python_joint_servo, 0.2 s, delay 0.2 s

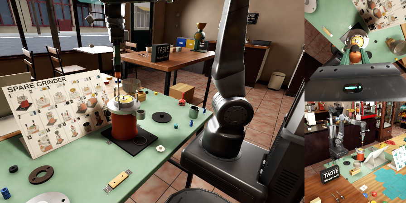R joints -32 19 75 0 86 -25, 477 181 370, 0 0 -100, 84 -55 0, 31. Torso joints 407. Base. Camera -53 606 515, 56 -71 -43, -77 -64 5
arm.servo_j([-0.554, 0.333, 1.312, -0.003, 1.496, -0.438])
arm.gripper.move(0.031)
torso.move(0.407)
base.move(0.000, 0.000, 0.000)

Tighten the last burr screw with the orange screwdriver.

arm.servo_j([-0.557, 0.331, 1.316, -0.003, 1.493, -1.344])
arm.gripper.move(0.022)
